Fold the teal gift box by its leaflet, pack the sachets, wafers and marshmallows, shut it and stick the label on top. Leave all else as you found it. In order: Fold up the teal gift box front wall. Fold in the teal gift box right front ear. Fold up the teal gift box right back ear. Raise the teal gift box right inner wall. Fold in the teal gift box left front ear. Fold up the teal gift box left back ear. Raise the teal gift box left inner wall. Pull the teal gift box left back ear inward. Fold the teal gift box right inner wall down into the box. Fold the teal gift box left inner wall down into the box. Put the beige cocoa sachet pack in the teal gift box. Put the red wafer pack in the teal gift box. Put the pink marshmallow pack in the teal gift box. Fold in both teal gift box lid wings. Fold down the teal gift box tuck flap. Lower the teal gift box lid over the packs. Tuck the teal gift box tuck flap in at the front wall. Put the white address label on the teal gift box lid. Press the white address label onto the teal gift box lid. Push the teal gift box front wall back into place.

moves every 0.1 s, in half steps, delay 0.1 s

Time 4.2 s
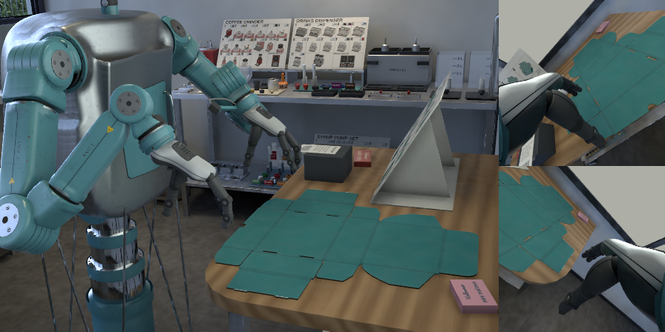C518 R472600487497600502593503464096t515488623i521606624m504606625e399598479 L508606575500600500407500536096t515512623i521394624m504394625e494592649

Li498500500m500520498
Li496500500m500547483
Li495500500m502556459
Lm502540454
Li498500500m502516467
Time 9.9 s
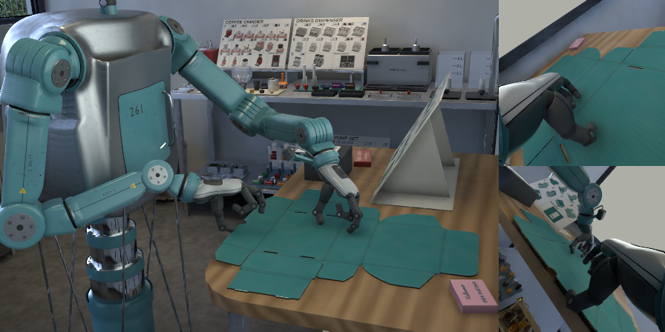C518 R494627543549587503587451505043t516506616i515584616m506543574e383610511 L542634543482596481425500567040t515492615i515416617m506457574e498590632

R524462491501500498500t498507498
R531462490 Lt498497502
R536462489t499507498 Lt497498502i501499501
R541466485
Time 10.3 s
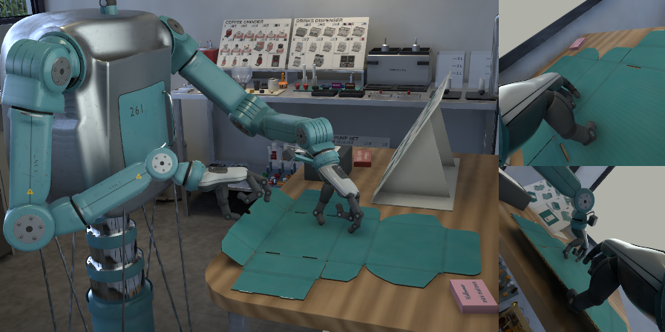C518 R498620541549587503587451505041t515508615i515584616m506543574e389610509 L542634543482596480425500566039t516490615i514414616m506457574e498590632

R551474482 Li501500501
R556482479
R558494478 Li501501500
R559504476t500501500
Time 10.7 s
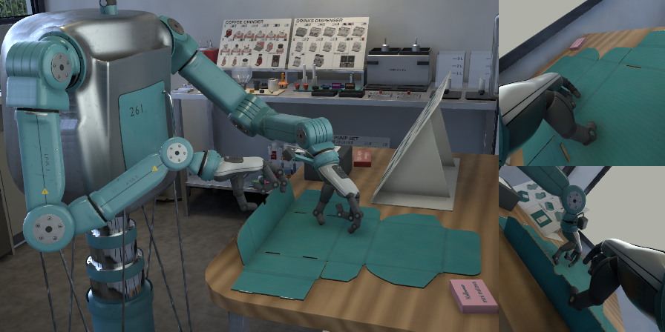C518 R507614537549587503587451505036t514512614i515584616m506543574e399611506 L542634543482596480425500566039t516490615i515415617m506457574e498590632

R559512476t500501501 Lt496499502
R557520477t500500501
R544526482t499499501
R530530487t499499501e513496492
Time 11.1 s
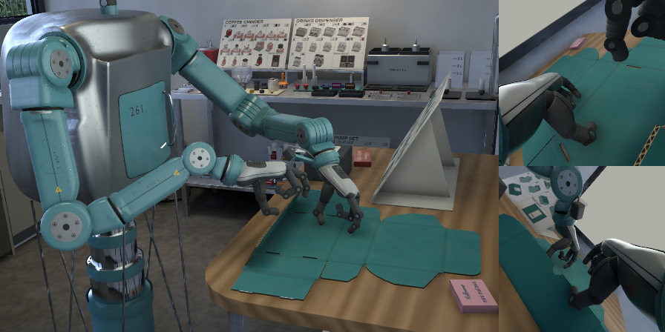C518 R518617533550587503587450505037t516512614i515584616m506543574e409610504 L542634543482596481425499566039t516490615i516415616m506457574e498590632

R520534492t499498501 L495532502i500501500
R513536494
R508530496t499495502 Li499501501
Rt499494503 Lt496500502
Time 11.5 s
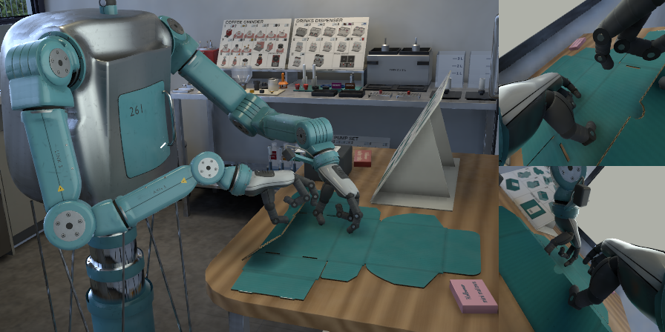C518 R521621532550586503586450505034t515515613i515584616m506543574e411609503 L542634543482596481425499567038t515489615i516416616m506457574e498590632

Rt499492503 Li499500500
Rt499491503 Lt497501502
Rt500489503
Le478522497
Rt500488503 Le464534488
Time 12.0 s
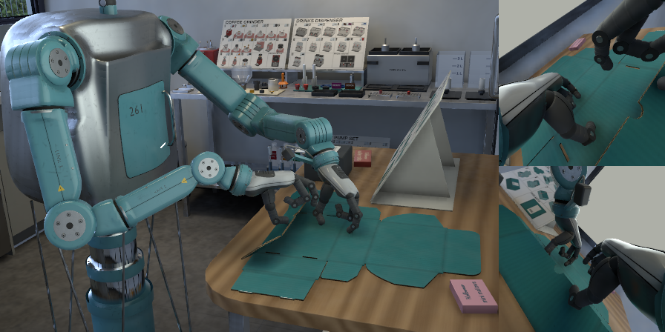C518 R521621532550587503586450505034t515514614i515584616m506543574e411609503 L542634543482596481425500567038t515489615i515416616m506457574e498590632

Rt499488502 Le457538483
Le454536480
Rt499487501 Li500499500e457532479
Lt498502502
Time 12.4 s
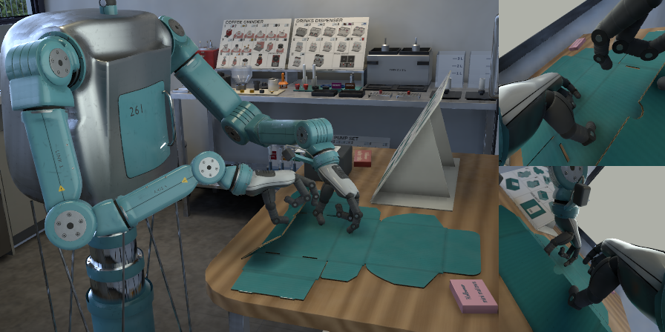C518 R522620532550587503586450505035t515513614i515584616m506543574e411609503 L542634543482596480425500567038t515490615i515416616m506457574e492595627

Li501499500
Rt500487501
hold
Lt497502501
R501526496
R503532497t499487501
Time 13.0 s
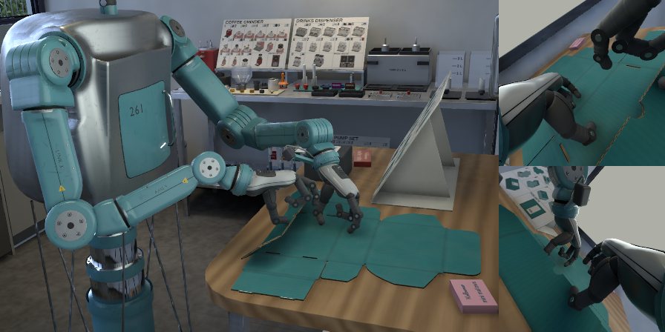C518 R522620532550586503586450505036t515512614i515584616m506543574e412609503 L542634543482596481425500567039t515490615i516416616m506457574e490596625

R506540496
R506546496t499487500 Li499500501
R506546496
Lt497502502
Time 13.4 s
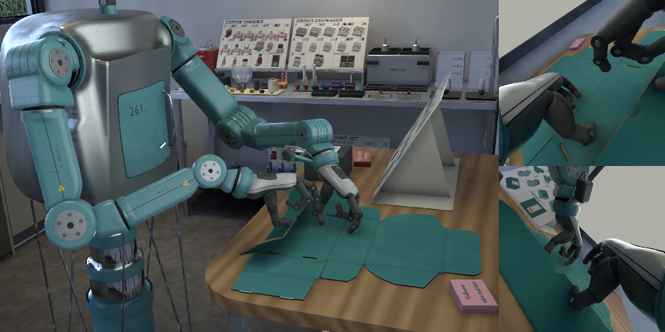C518 R522622532550586503586450505035t514514611i515584616m506543574e411609504 L542634543483597480425500566039t515490615i515415616m506457574e490596625

hold
Rt500485503
hold
Rt501485503
hold
hold
R504538495 Li500501500
hold
hold
Rt502485503 Lt498502502
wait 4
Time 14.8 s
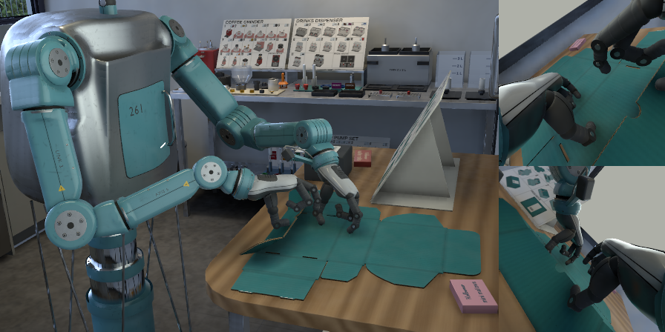C518 R523623532550587503586450506035t515514609i515584616m506543574e412609504 L542634543483597480425500567039t515490615i515416616m506457574e490596625

Li500501500
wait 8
Lt499502502
Li501501500
hold
hold
hold
R499504497500498500500 Li500501500
R492474497500496500500
R482462502t500490502 Li499500500
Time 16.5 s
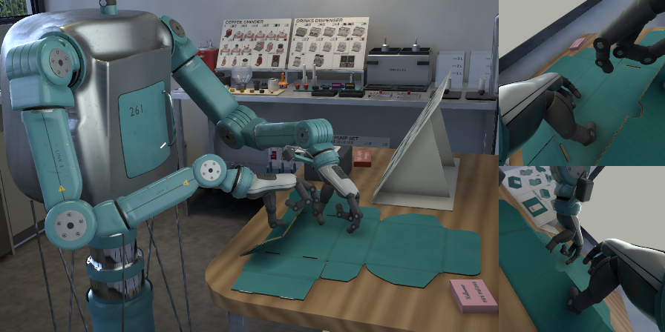C518 R522621532549587503587451506044t517505612i515584616m506543574e412609503 L542634543482596480425500567039t516490615i516416616m506457574e490596625

R469468510t499495501 Lt497501501
R461478514t499497500
R461484514t498498500
R461490514t498499500 Lt497500501
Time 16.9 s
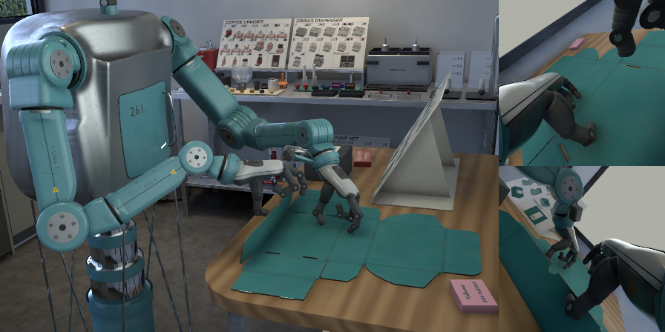C518 R515615534550587504586450507052t517497613i515584616m506543574e408609502 L542634543482596480425500567039t515490614i515416616m506457574e490596625

R461496510t499507502
R463510479501498504500t500512502 Li499499501
R467524442499498508500
R470532422499500508500t500507501e457472428
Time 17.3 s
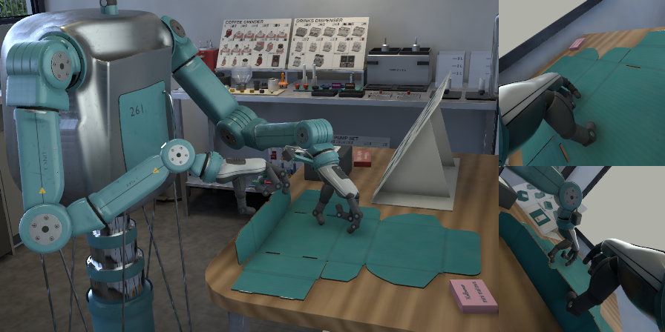C518 R506615532548587504587451508044t516505615i515584616m506543574e400609501 L542634543483596480425500567039t515490614i515416616m506457574e490596626

R471532420499500508500e457466428
R471532424499500508500e459462435
R477528431499500508500
R504516446501500504500 Lt497499502
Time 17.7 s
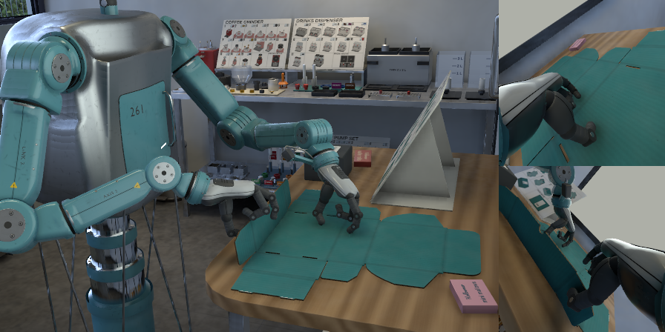C518 R499621515543590503590456508040t516509616i515584616m506543574e391602486 L542634543483596480425500567039t515490614i515416616m506457574e489597626

R529506466
R543500479
R546500488499500502500 Lt498499501
R548504495500500506500
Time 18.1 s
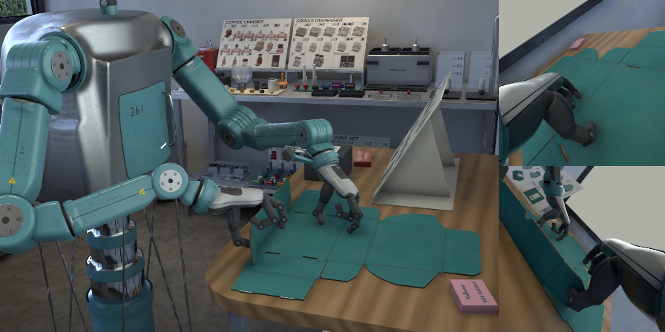C518 R504622509542591504590458508040t516509616i515584616m506543574e393599480 L542634543483596480425500567039t515490614i515416616m506457574e489597626

R552504503500500513500t499501499 Li500498501
R553506512499500516500 Lt498498501
R550510521498500518500
R546518531498500518500t499501500
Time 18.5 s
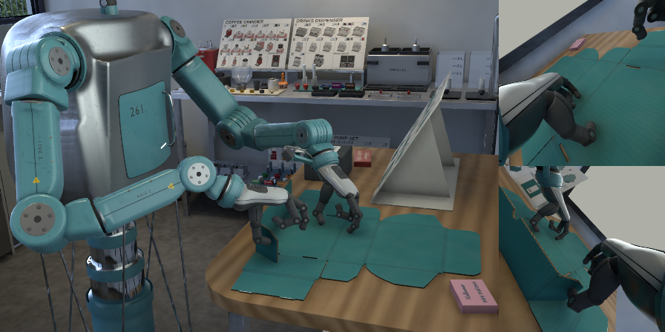C518 R514623510533594503594466508040t515509615i515584616m506543574e407599481 L542634543483597480425501567039t515490614i515416616m506457574e489597626

R545524537498500518500
R540530543499500521500
R534532548498502523500
R519526549497502520500
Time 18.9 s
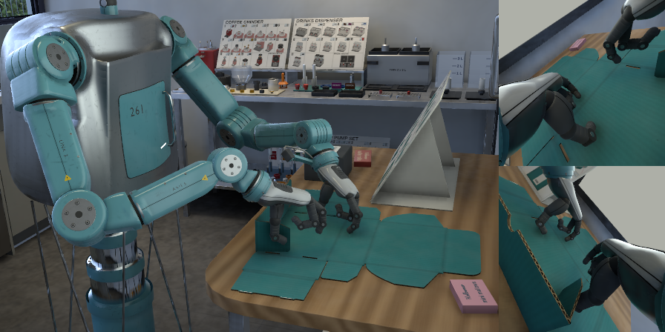C518 R522628519519598502598481509039t514510615i515584616m506543574e422600488 L542634543483597480425501566039t515490614i515416616m506457574e489597626

R503518547498500518500t501500500
R490512541499500515500t502500500
R484508535501500511500
R483508526499500508500 Lt498498501
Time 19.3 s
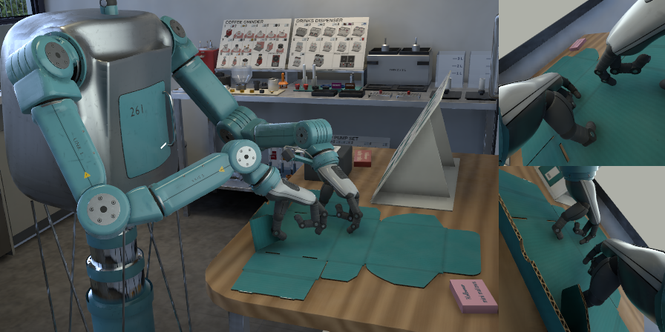C518 R521631528507600500599493508039t514510615i515584616m506543574e430601495 L542634543483596480425501566039t515490614i515416616m506457574e489597626

R485506520
R487506513501500503500
R489504507501500503500 Lt498497501i499498500
R495504502t501500500
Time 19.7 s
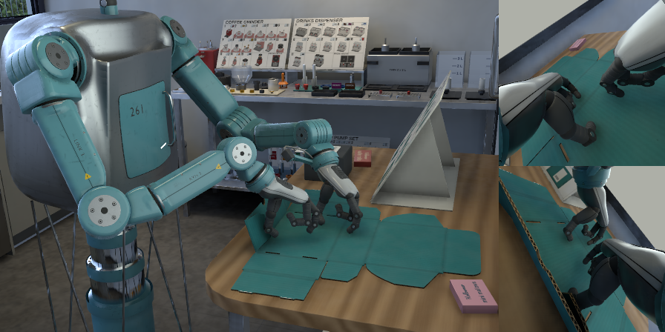C518 R517632532504600500600496509039t515510615i515584616m506543574e429602497 L542634543483596480425501567039t515490614i515416616m506457574e489597626

hold
Li499498501
Rt501499500
hold
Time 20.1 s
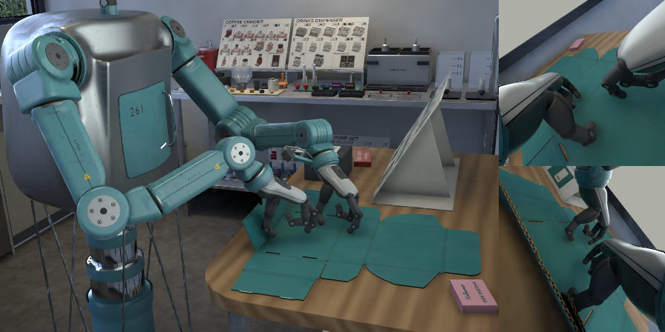C518 R516632533503600500600497509039t515510615i515584616m506543574e429602497 L542634543483596480425500567039t515490614i515415616m506457574e489597626

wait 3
R504504499
hold
Lt498497501
hold
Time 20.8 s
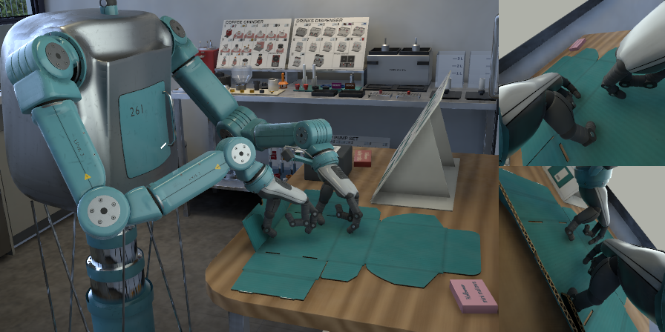C518 R517632533503600500600497509039t516509615i515584616m506543574e429602497 L542634543483596480425501567039t515490614i515416616m506457574e489597626

hold
R517502489501496498500
R529498478500488494500t500499501
R526486467503482486500
R516472461505478479500
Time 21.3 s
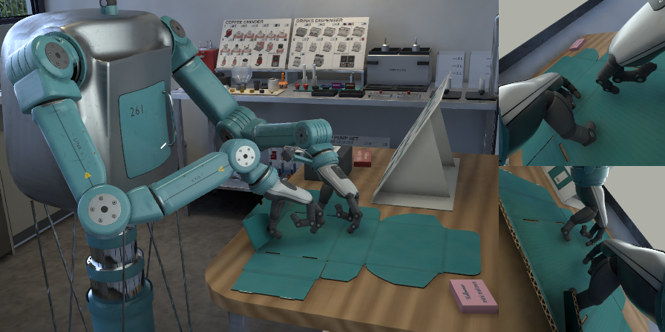C518 R520632530507600501599493515040t516509616i515584616m506543574e430601496 L542634543483596480425501567039t515490614i515416616m506457574e489597626

R495462454507478475500 Lt498496501i500499501
R478458448507478473500t500501499
R466460450509476474500
R468470451508476475500
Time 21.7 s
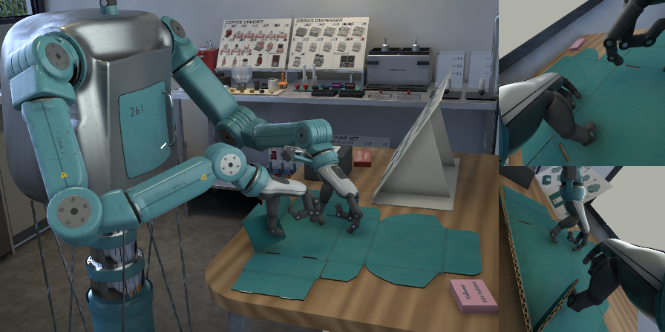C518 R518623520525596508592474530040t515509616i515584616m506543574e421598483 L542634543483596480425501567039t515490614i515416616m506457574e489597626

R500490445504476489500
R535506436499474504500
R558516425497474508500
R563518420501474504500
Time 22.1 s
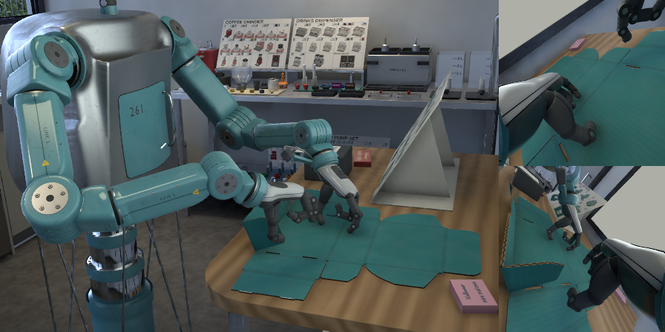C518 R520621508528595515583468546039t515509615i515584616m506543574e417589471 L542634543483596480425501566039t515490614i515416616m506457574e489597626

R561522428506482494500
R558528437512490483500
R552534446516498478500
R544532458514502479500 Li499499501
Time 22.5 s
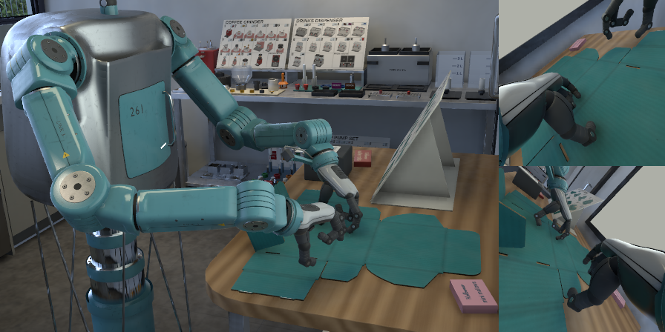C518 R532625493533591524575459553039t515509615i515584616m506543574e429585473 L542634543483597480425501566039t515490614i515416616m506457574e489597626

R529532478507502486500
R516530497
R509520510
R509508516500502500500
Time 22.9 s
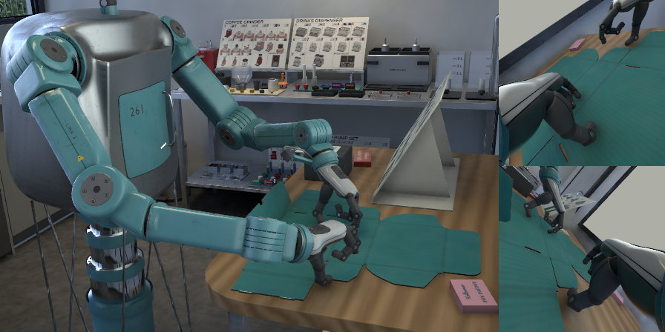C518 R538631490541587529571450550039t515509615i515584616m506543574e436587480 L542634543483596480425501567039t515490614i515416616m506457574e489597626

R507504515 Lt498495501
R508504513
R509500511
R507496511 Li500499501
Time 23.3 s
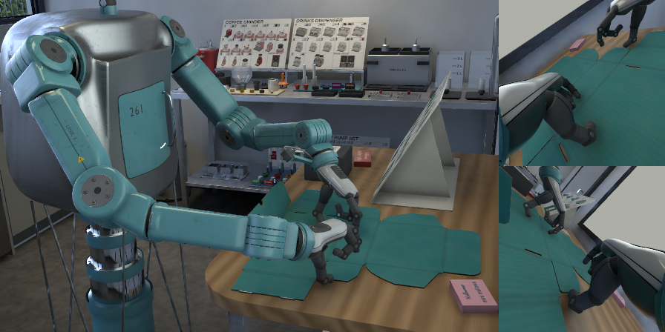C518 R538630492541587528571450549041t513508615i515584616m506543574e436588480 L542634543483597480425501567039t515490614i515416616m506457574e489597626

R507488509t503503500
R507482511
R508476513t505504499
R509472518t505505499
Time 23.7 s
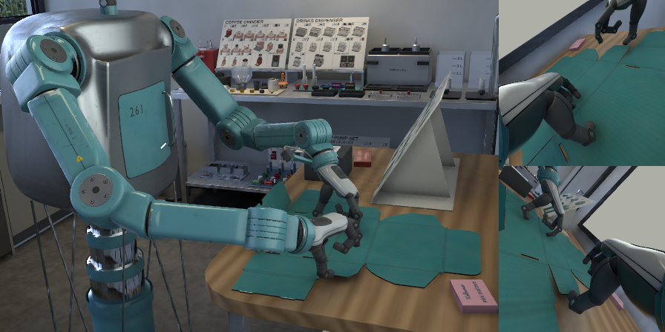C518 R539627493541587527571451550042t512506616i515584616m506543574e435588479 L542634543483597480425501566039t515490614i515416616m506457574e489597626

R513468524
R515470531t506506498
R517474538 Li501499501
R518478544t506505499
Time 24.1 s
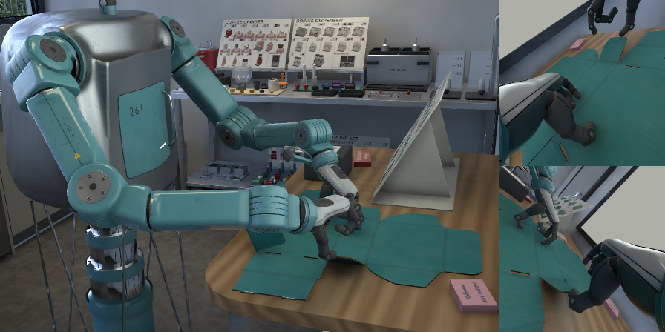C518 R540619496541587527571451550039t513510615i515584616m506543574e435586477 L542634543484597480425501566038t515490614i514415616m506457574e489597626

R520486551
R522494554t504500501
R522504554t503497502
R520512551t502495502
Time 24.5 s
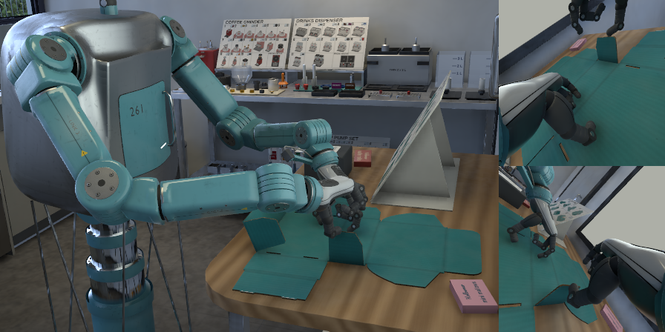C518 R544615507541587528571450550033t518516614i515584616m506543574e438585479 L542634543483596480425501566038t515489614i515415617m506457574e489597626

R519522549t500493502
R517530544t499492502e516506522
R517534538t498494501
R514538532t498496500
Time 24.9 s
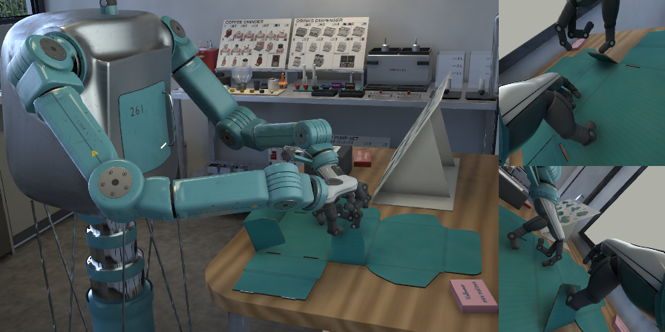C518 R547619517541587528571450549039t518509616i515584616m506543574e441587483 L542634543483597480425501566038t515489614i515415616m506457574e489597626

R511542523t498498500 Li500500501
R510536514t498499500
R507528509t498500500
R505522504t499501500
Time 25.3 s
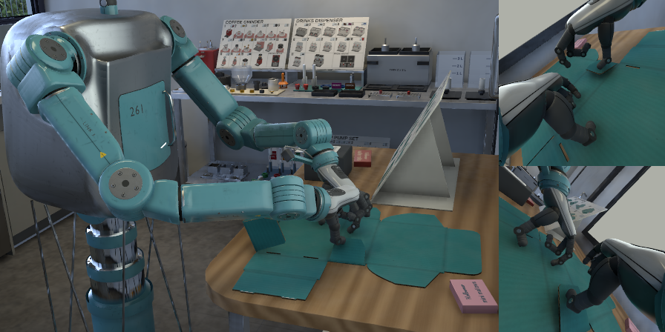C518 R549626521541587528571450549042t516507616i515584616m506543574e444589489 L542634543483597480425501566038t515489614i515415617m506457574e489597626

Rt499501499
R503506499t500502499
hold
Rt500501500 Li500501500
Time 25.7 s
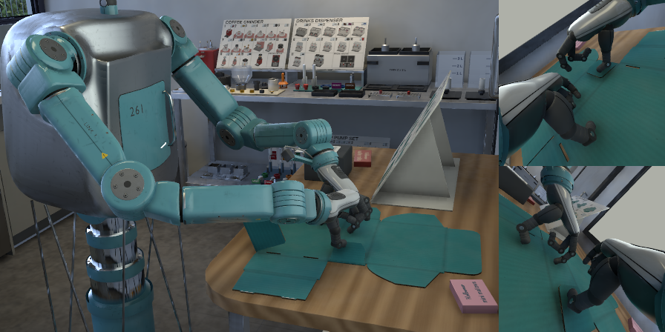C518 R549628522541587528571450549040t515508615i515584616m506543574e444589490 L542634543483597480425501566038t515490614i515415617m506457574e489597626

hold
hold
R503484492500498500500t500501500
R501466485
R498456476
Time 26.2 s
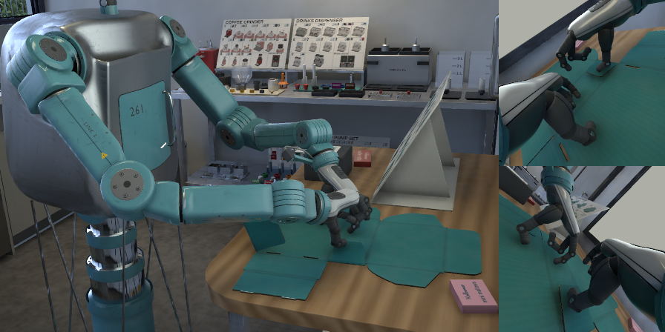C518 R549626521541587528571450550039t515509615i515584616m506543574e444589490 L542634543483596480425501566038t515489614i515415616m506457574e489597626

R492456468
R490460456t500499500 Li500501501
R486468449
R484480448
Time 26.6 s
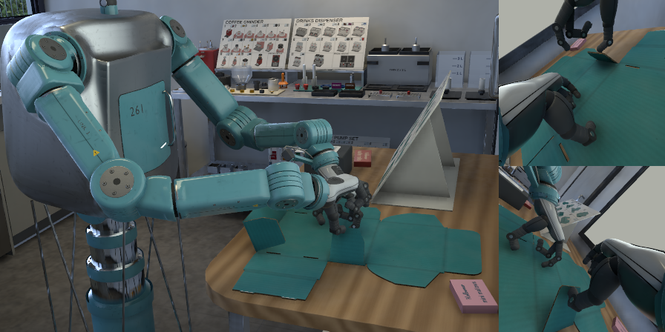C518 R547616515541587528571450550039t515510615i515584616m506543574e441586483 L542634543483596480425501566038t515489614i515415616m506457574e489597626

R482490447
R465504448502498501500
R444514447
R431520442499498502500e433504462 Lt497495501
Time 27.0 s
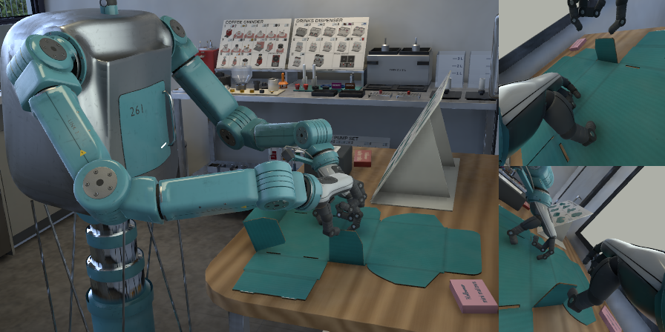C518 R542613504541586529570450550039t515509615i515584616m506543574e436585477 L542634543483596480425501566039t515490614i515416616m506457574e489597626

R428520439e430500463
R426522438502496501500e430502470
R425528440502496501500
R431536442500494500500
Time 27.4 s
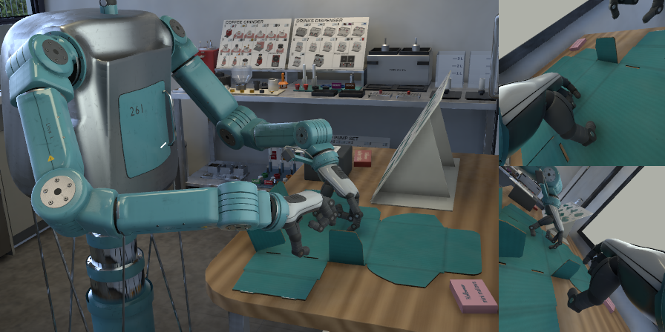C518 R525617491541587529570450551039t515509615i515584616m506543574e421586470 L542634543483596480425501566038t515490614i515415616m506457574e489597626

R440542447500492500500
R449544457501492503500
R459542467501492503500 Li501501501
R477528480
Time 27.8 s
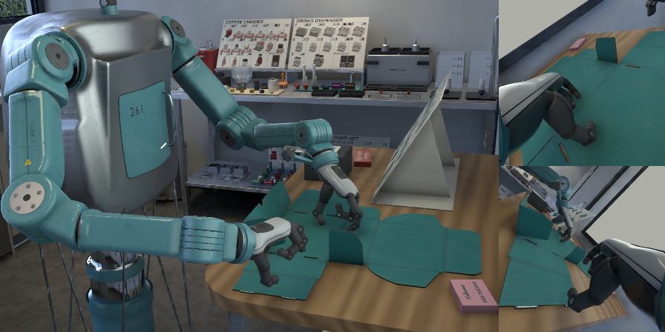C518 R511625480539586532567450554039t515509615i515584616m506543574e411587468 L542634543483596480425501566038t515490614i515415616m506457574e489597626

hold
hold
hold
R502514501
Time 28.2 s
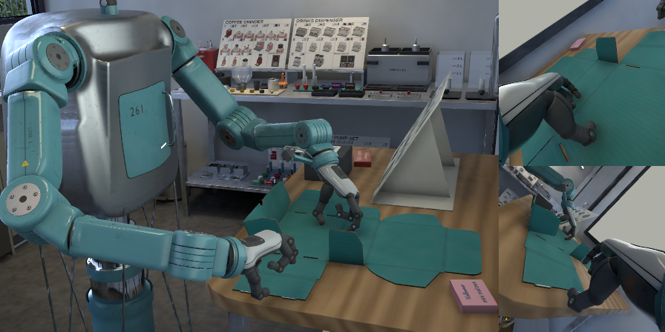C518 R508628478538586532566450556039t515509615i515584616m506543574e410588468 L542634543483596480425501566038t515490614i515416616m506457574e489597626

R502524505 Li500502501
R507518511
R509508516
R509504516
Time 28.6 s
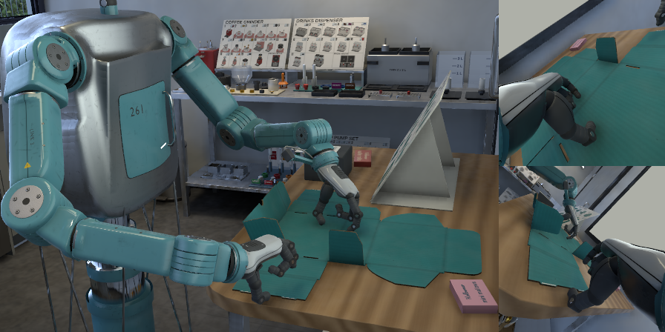C518 R508631480538587532566450556039t515509615i515584616m506543574e410589469 L542634543483596480425501566039t515490614i515416616m506457574e489597626

R506502513
R506498508t501500501 Lt497494501
R506494506
R506486506t503502500
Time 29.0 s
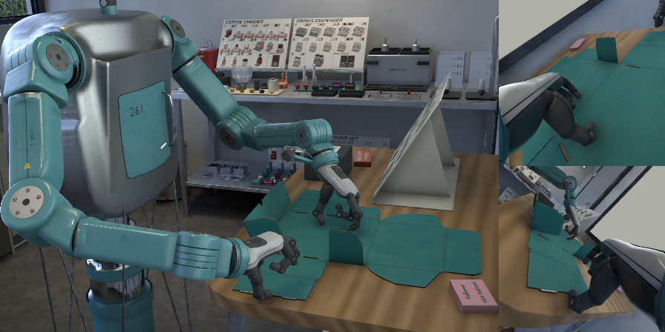C518 R509630482538587532566450556041t513507616i515584616m506543574e410589469 L542634543483597480425501566039t515490614i515416616m506457574e489597626

R506480506
R507476511t504504499
R509470516t504505499
R511468523 Li501501501
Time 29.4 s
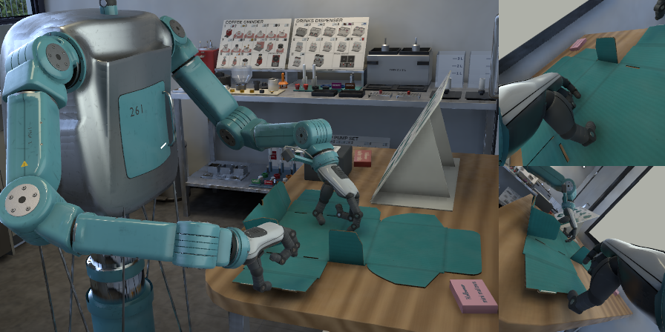C518 R509625482538587531566451556042t513507616i515584616m506543574e409588468 L542634543483597480425501566039t515490614i515416616m506457574e489597626

R514468528t505506499
R517470538e503492492
R520474545t505506498
R522484552
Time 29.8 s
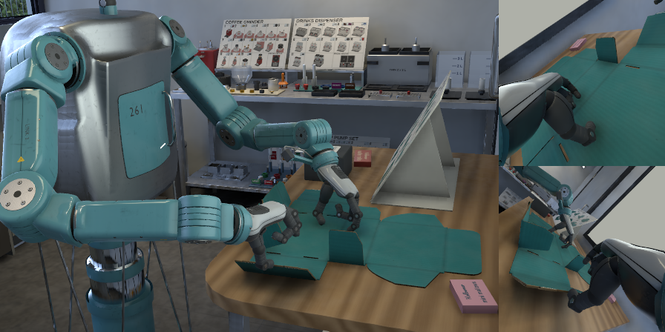C518 R511617487538587531567451557039t514509615i515584616m506543574e409585466 L542634543484597480425501566038t515490614i515416617m506457574e489597626

R523494557
R525502557
R523510555t502497502
R518514540t500495502
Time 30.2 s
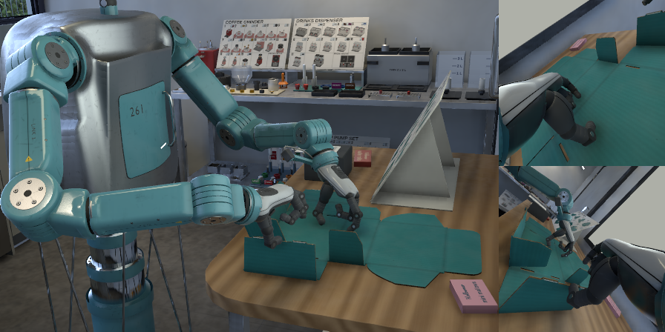C518 R515614498538587532566451556033t518515613i515584616m506543574e412585466 L542634543483596480425501566038t515490614i515416617m506457574e489597626

R510516520t499494502 Li500501500
R495522484t499493502
R486530455t498492502
R490534461t498494501
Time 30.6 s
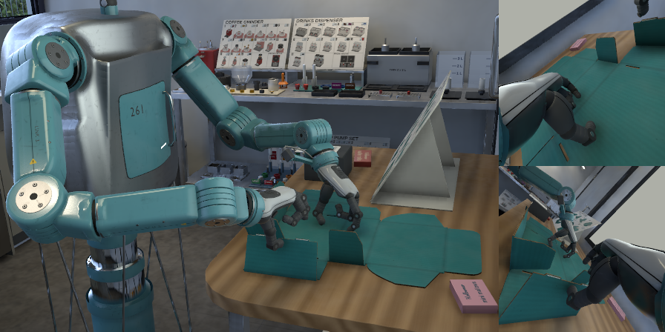C518 R515617499538587532566450556039t517510615i515584616m506543574e413587468 L542634543483596480425501566038t515489614i515415616m506457574e489597626

R498538482
R503540499t499499500
R505532504t499501500
R506506506
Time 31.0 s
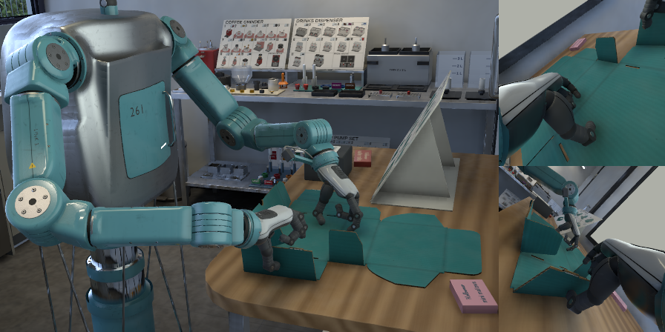C518 R514625496538587533566450556043t515506616i515584616m506543574e412589470 L542634543483596480425501566038t515489614i515415616m506457574e489597626

R509478511t500502500 Lt498494502i500502501
R511462518t500502499
R512456525t500503499e505482485
R514458532e511482487
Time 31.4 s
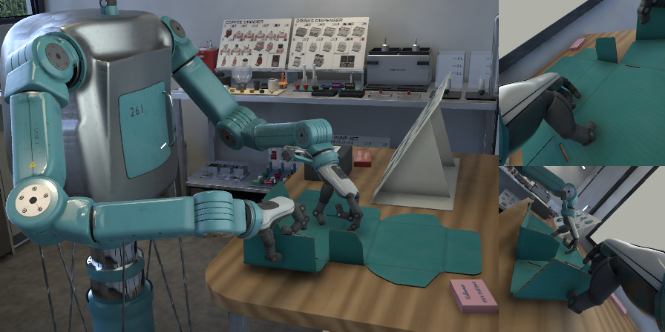C518 R515620499538587532566450556043t514506616i515584616m506544574e412589469 L542634543483597480425501566038t515490614i515416616m506457574e489597626

R518460540t502505499 Lt498494501
R520468547t503507499
R522476548t504508499
R516478527501502503500t505509498m501499499
